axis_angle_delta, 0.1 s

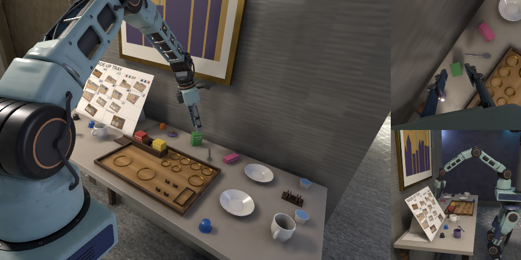R 676 74 104, 25 -22 -94, -65 -76 1, 54. Base. Camera -70 -339 521, 77 43 -46, 53 -84 10

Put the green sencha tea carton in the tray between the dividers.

position: 0.4 -0.1 -0.4; rotation: -0.11 -0.42 0.90 2.1
